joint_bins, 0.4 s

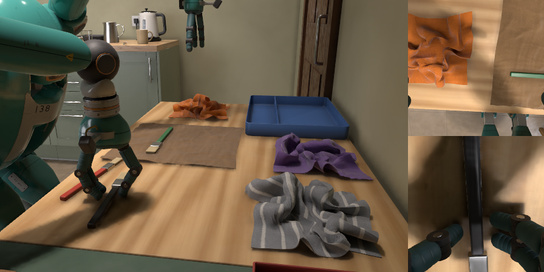R joints 89 91 -70 118 89 -75 -135, 446 -319 17, 0 1 -100, -100 -9 0, 26, tips 0 -21 145, 12 22 146, -12 23 146. L joints 159 -16 120 98 -113 -94 44, 509 201 242, 0 0 -100, 0 -100 0, 126, tips 0 75 145, 12 -74 147, -12 -74 147. Torso joints 368. Base. Camera 710 -861 318, -15 93 -32, 99 16 -1

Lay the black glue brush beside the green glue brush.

128 128 128 128 128 128 128 44 128 131 128 128 127 129 128 127 128 128 128 128 128 128 128 128 255 128 128 128 128 128 128 128 128 128 128 128 128 128
